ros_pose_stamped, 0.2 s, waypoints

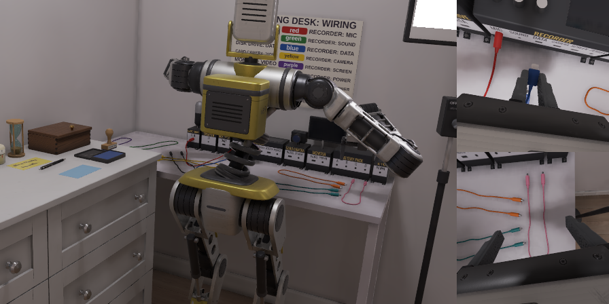R 384 -322 882, 46 8 -88, 17 -99 0, 110. L 533 159 820, 42 -2 -91, -4 -100 0, 18. Base. Camera -1416 -510 1346, 90 35 -26, 38 -92 8
right_pose: {position: {x: 0.3844, y: -0.3215, z: 0.8822}, orientation: {x: -0.967, y: -0.083, z: -0.242, w: 0.021}}
right_gripper: {position: 0.1100}
left_pose: {position: {x: 0.5335, y: 0.1592, z: 0.8195}, orientation: {x: 0.976, y: -0.018, z: 0.217, w: 0.004}}
left_gripper: {position: 0.0177}
base: {forward: 0.0000, left: 0.0000, turn_left: 0.000}

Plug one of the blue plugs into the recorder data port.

right_pose: {position: {x: 0.3841, y: -0.3214, z: 0.8825}, orientation: {x: -0.966, y: -0.083, z: -0.242, w: 0.022}}
left_pose: {position: {x: 0.5544, y: 0.1521, z: 0.8035}, orientation: {x: 0.976, y: -0.008, z: 0.219, w: 0.003}}
left_gripper: {position: 0.0002}
base: {forward: 0.0001, left: 0.0001, turn_left: 0.000}
